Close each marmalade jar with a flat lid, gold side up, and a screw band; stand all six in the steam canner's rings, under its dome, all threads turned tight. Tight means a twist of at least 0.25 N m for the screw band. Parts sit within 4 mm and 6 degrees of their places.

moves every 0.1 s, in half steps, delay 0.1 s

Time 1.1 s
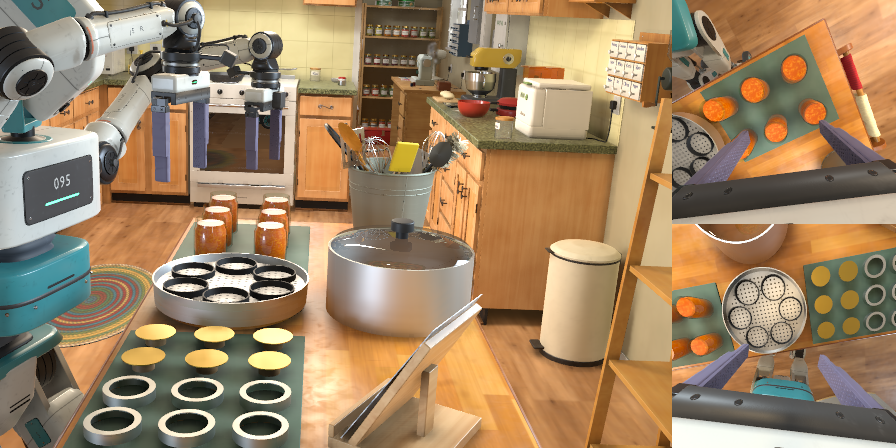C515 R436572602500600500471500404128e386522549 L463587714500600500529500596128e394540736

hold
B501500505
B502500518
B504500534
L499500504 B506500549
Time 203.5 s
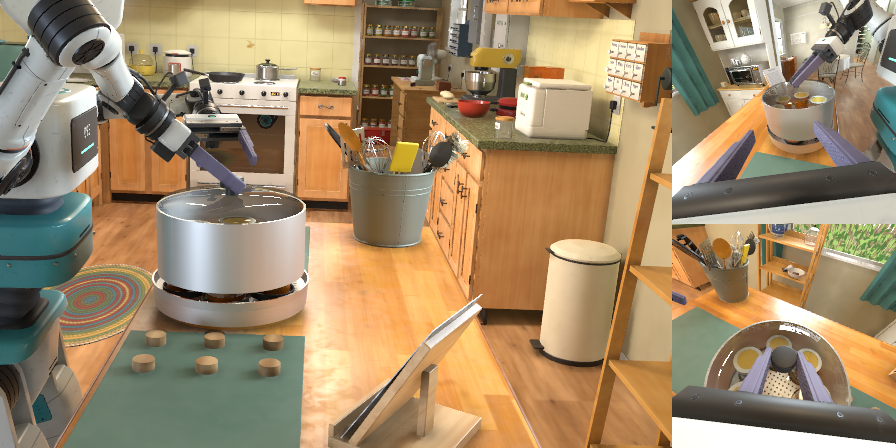C515 R459582617570564531540500408043e415508528 L446580680535534413407500462108e349565757

R496520499e510506508
R498514499e509506505
R500512500500500500532e507504505
hold
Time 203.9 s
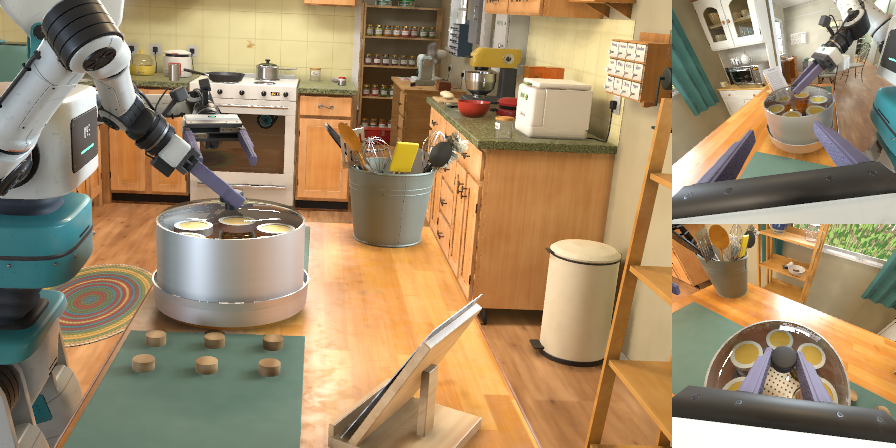C515 R459587617570564531540500408043e417510530 L446580680535534413407500462108e349565757

hold
hold
hold
hold
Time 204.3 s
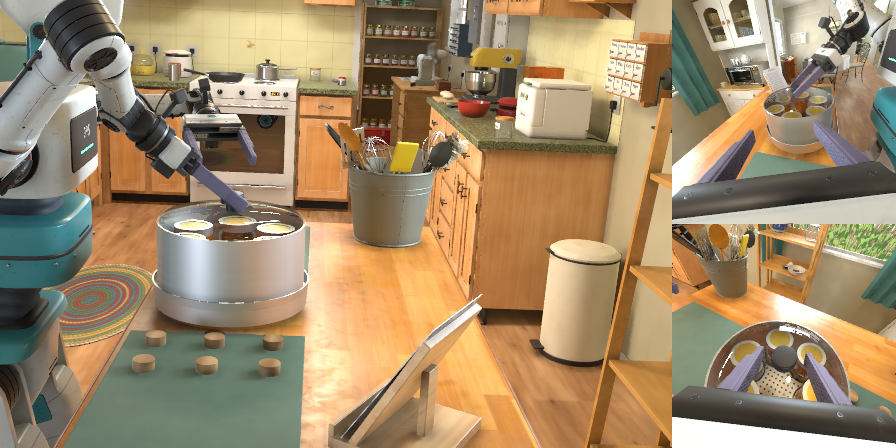C515 R459587617570564531540500408075e417510530 L446580680535534413407500462108e349565757

R498494499
R500480500
R501454496
R500426487
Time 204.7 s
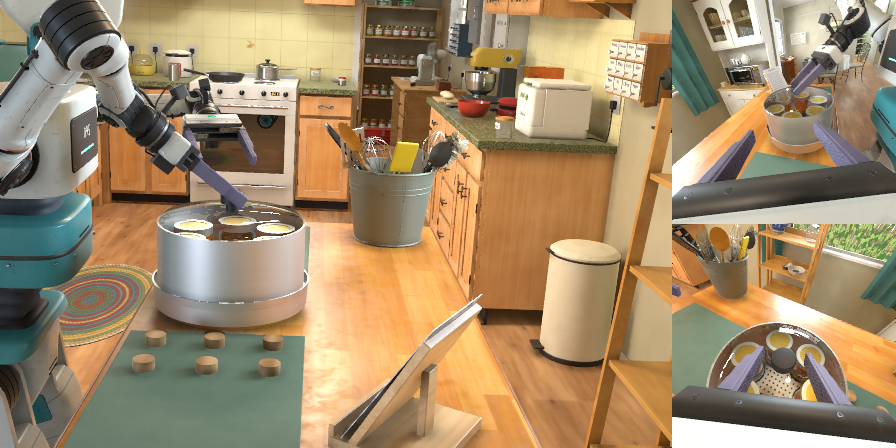C515 R459582617570564531540500408075e414508527 L446580681535534413407500462108e349565757

R501418466
R503428437e438518417
R506444417
R506454413e456568408
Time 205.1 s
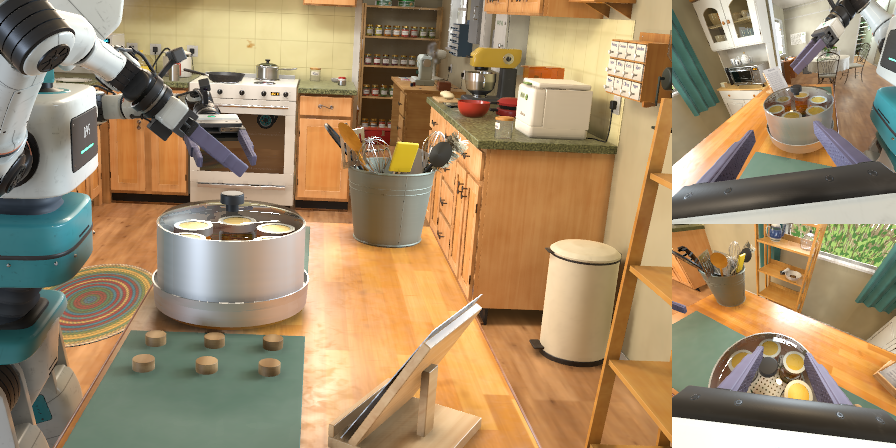C515 R460566604570564531540500408075e401512510 L446580681535534413407500463108e349565757

R505464425
R505476449
R504486472
R501494490
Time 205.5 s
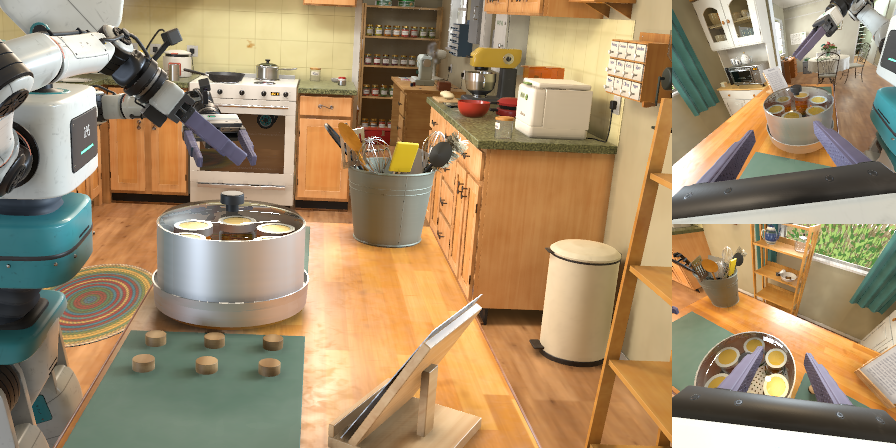C515 R461560592570564531540500408075e396523499 L446580681535534413407500462108e349565757

hold
hold
hold
hold
hold
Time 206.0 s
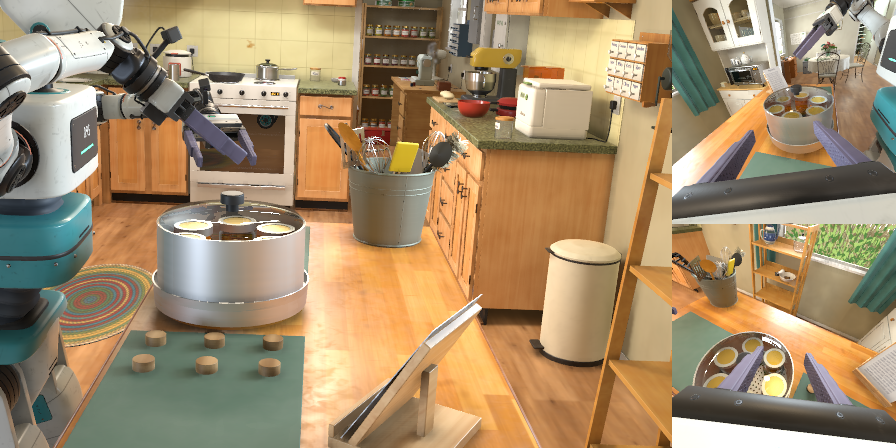C515 R461560592570564531540500408075e396523499 L446580680535534413407500462108e349565757

R501502498
hold
hold
hold
hold
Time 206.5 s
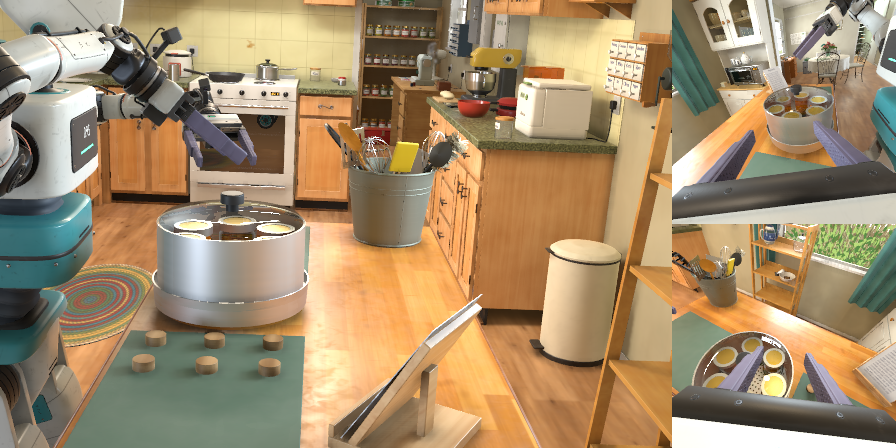C515 R461560592570564531540500408075e396523499 L446580680535534413407500462108e349565757

hold
hold
hold
hold
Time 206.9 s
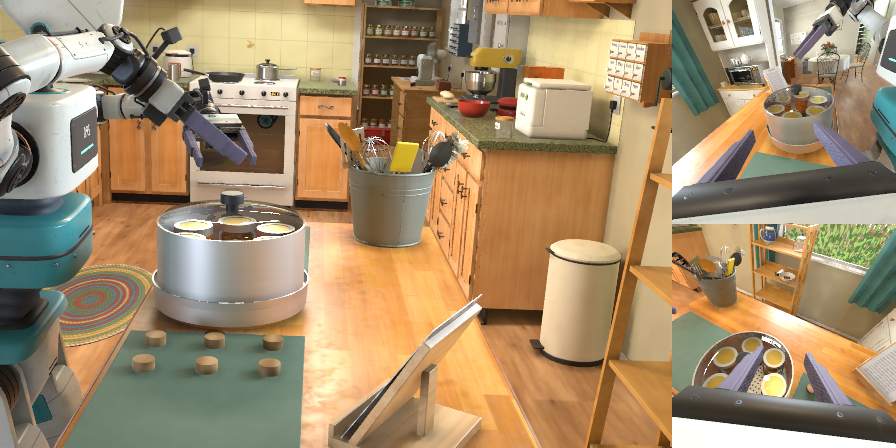C515 R461560592570564531540500408075e396523499 L446580680535534413407500462108e349565757

hold
